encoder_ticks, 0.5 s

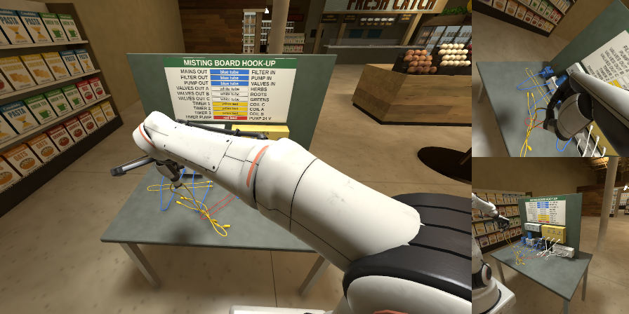R joints -50 -2 103 -38 55 13, 464 393 1147, 7 -11 -99, 86 51 1, 0, tips 25 57 156, 27 73 157, 9 64 88, -14 61 79, -31 60 72. Torso joints 502. Base. Camera 28 162 1584, 81 3 -59, 4 -100 0
1482,2022,3222,1612,2673,2197,0,25,57,156,27,73,157,9,64,88,-14,61,79,-31,60,72,502,0,0,2048

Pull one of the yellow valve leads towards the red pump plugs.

1503,2024,3039,1609,2874,2028,0,28,82,140,32,50,140,9,63,89,-14,61,79,-30,59,73,502,0,0,2048
